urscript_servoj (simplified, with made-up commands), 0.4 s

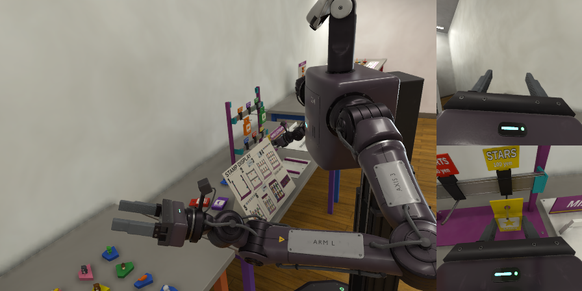R joints -23 26 82 51 -53 4 4, 173 -783 75, 75 -49 -45, -55 -83 0, 52. L joints -2 66 -15 111 42 -14 40, 604 415 483, 92 14 37, 22 -96 -17, 74. Torso joints 784. Base. Camera 372 872 800, 6 -92 -39, -99 -2 -11
right: servoj([-0.4067, 0.4496, 1.4286, 0.8920, -0.9289, 0.0750, 0.0756])
right: rq_move(133)
left: servoj([-0.0405, 1.1524, -0.2663, 1.9403, 0.7360, -0.2414, 0.7016])
left: rq_move(84)
set_torso([0.784])
set_base([0.000, 0.000, 0.0000])

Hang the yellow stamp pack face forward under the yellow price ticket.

right: rq_move(83)
set_base([0.000, 0.000, 0.0002])
